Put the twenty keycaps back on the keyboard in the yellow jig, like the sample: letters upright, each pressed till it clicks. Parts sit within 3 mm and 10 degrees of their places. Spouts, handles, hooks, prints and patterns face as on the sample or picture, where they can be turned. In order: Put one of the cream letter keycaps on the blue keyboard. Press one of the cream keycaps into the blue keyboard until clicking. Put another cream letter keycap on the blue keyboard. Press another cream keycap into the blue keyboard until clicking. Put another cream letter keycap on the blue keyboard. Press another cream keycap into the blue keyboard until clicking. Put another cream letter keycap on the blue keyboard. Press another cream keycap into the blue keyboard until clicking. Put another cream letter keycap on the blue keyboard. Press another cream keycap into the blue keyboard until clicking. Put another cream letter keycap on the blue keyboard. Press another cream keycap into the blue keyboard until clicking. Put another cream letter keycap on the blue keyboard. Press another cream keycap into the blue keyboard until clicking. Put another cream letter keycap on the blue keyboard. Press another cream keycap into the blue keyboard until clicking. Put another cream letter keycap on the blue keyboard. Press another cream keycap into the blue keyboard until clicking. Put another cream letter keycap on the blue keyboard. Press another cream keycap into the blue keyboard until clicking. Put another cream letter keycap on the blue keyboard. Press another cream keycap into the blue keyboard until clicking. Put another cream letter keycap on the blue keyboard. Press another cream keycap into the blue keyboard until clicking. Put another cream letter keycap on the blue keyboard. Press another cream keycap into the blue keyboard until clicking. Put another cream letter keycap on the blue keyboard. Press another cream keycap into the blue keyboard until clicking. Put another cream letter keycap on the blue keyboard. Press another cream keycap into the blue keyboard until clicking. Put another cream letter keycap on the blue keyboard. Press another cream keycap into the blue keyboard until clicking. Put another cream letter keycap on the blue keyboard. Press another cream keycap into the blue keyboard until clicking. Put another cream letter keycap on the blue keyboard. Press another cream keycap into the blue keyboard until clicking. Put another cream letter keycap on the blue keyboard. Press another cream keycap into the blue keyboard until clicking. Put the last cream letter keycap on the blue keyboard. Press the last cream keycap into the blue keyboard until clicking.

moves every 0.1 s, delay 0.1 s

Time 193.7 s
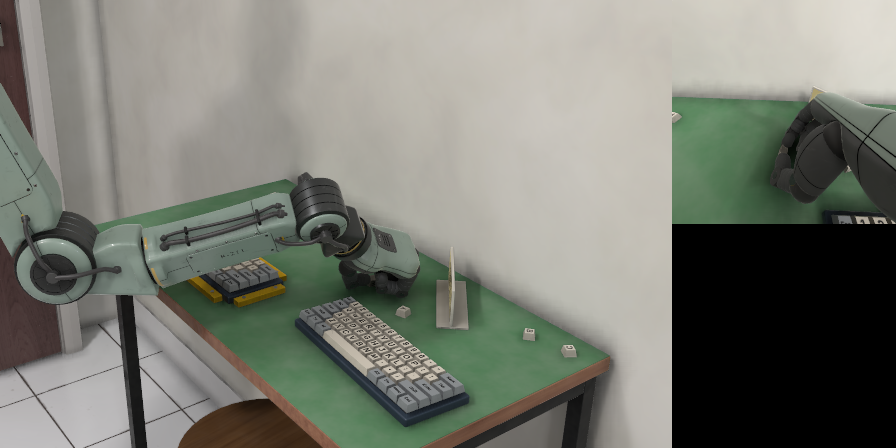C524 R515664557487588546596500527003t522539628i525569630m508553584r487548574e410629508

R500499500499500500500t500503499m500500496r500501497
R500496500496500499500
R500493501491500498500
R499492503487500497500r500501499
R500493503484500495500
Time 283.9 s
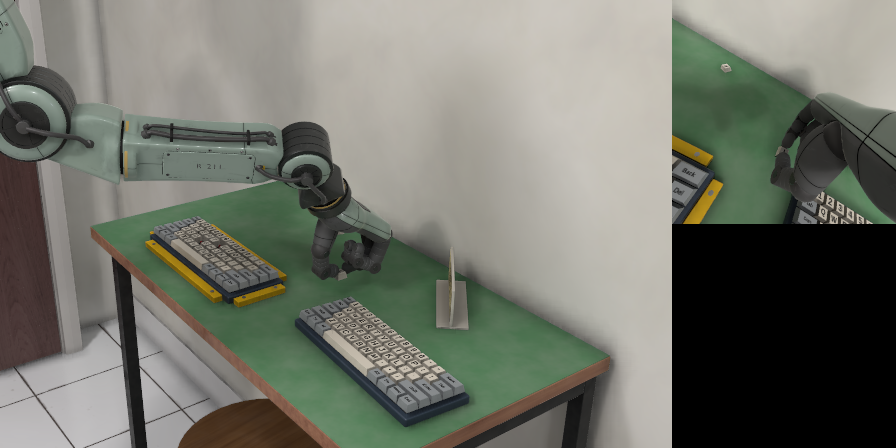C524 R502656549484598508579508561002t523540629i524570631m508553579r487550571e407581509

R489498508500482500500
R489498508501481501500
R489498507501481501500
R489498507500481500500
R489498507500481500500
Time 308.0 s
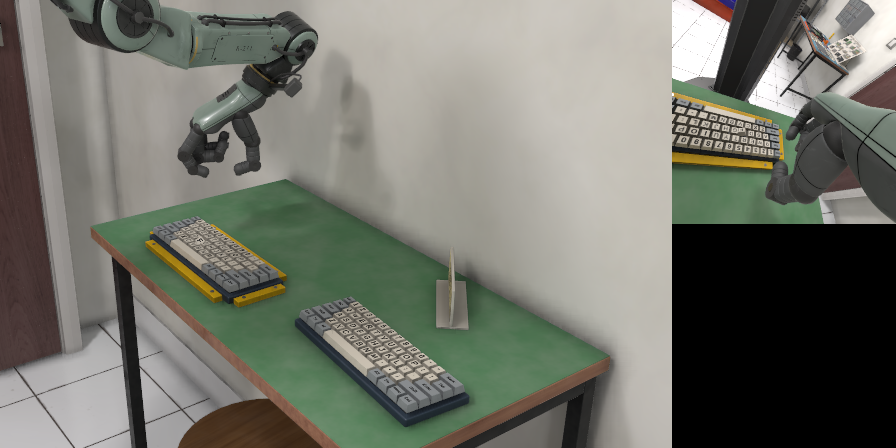C524 R452635604499600500402499482026t522525629i522588630m508552590r487548580e424558554

R505491511501504499500t497490515i498509515
Rt499492513i499506513
Rt502496508
Ri500503503
Rt501500501
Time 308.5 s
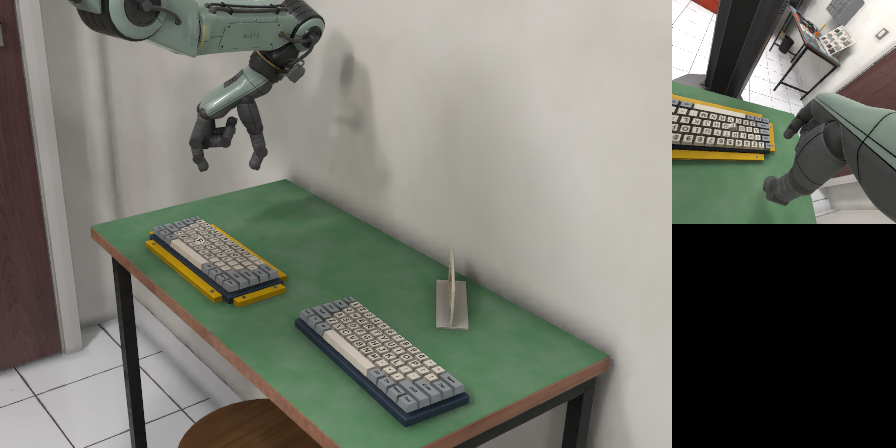C524 R454632608500600500401500487045t520512648i520599649m508552590r487548580e426555556

R500502497t500503495i500497494
R498506492500501501500t499504491i500495492
R494513485500503501500i500496491
R490520476500504501500t500503492i501496492
R488525470500505501500t501505490i501496492
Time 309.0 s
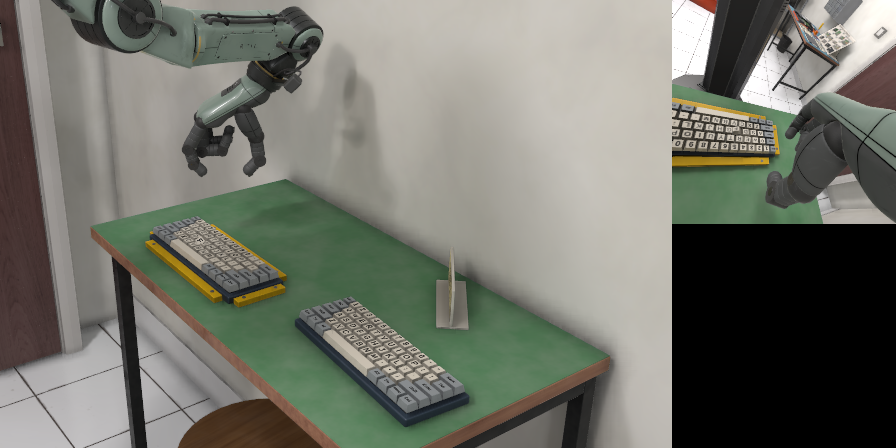C524 R452636603499600500401499490038t520517640i520595640m508552590r487548580e424558553

R486530466500506502500t502505490i502496492
R488526470500505502500t501505494i501496495
R494513485t501504498i501495498
R499503497t500503499
Ri501495500
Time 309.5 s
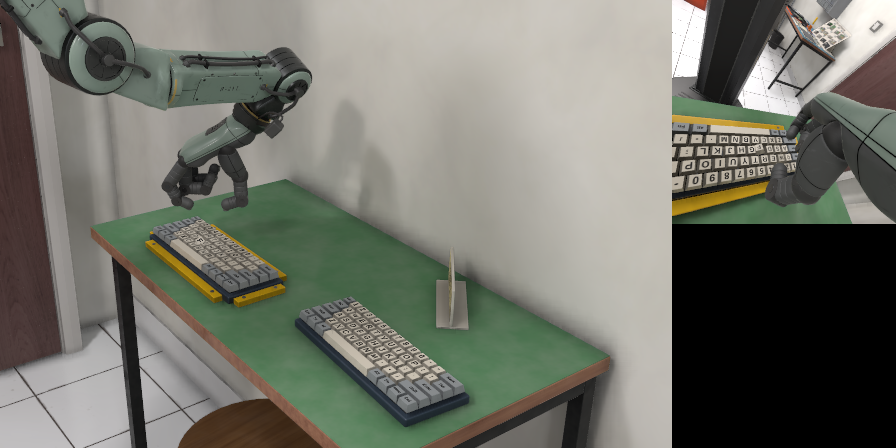C524 R447647590497600501400497497026t522525629i522587631m508552590r487548580e417569541

Rt500502500i501495500
Rt500503500i500495500
Rt500504500i500495500
Rt500504500i500495500
Rt500504500i500495500
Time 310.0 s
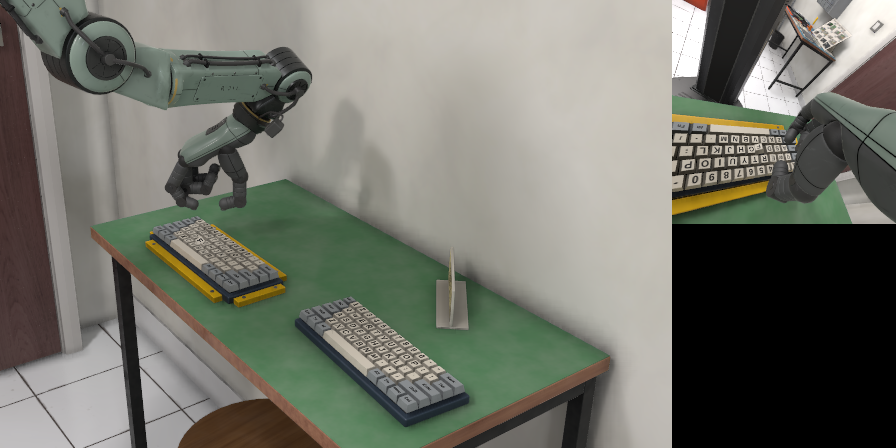C524 R447647590497600500400497497018t522529629i523580631m508552590r487548580e417569541

Rt500503500i501495500
Rt500503500i501495500
Rt500504500i501495500
Rt500504500i500495500
Rt500504500i500495500
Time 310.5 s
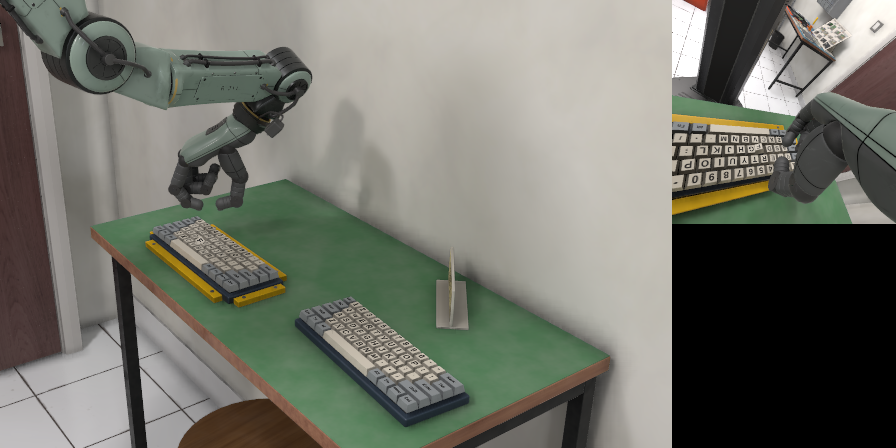C524 R447647591497600500400497497008t522535629i524572631m508552590r487548580e417569541

Rt500504500i500495500
Rt500504500i501495500
Rt500504500i501495500
Rt500504500
Rt500505500
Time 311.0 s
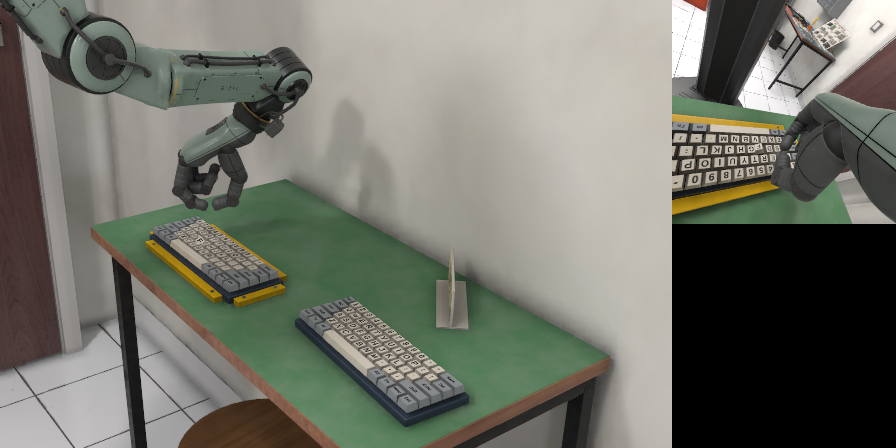C524 R447647591497600500400497497000t522541629i525564631m508552590r487548580e417569541

Rt500505500
Rt500505500i500499500
Rt500505500
Rt500501499i500498499
Rt500502498i500497498m500500498r500500498
Rm500500497r500500497
Rm500500496r500500496
